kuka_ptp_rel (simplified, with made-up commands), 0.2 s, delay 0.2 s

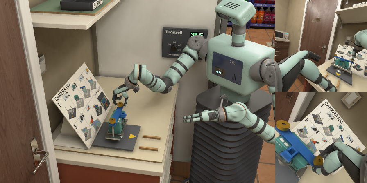R joints 56 9 0 83 36 -145 105, 601 -234 164, 0 -1 -100, 66 -76 0, 19, tips 13 17 104, 12 62 105, 6 36 61. L joints 12 31 -16 135 45 -56 85, 434 88 183, 26 -86 -45, -95 -16 -25, 81, tips 13 10 103, 18 -89 104, 3 -89 105. Torso joints 280. Base. Camera 1340 871 952, -54 -70 -48, -79 61 -1

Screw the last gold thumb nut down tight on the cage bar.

R: GRIP(9.4)
R: SET_thumb({thumb_x -2.3, thumb_y 4.5, thumb_z 0.2})
R: SET_index({index_x 2.4, index_y -4.9, index_z 0.1})
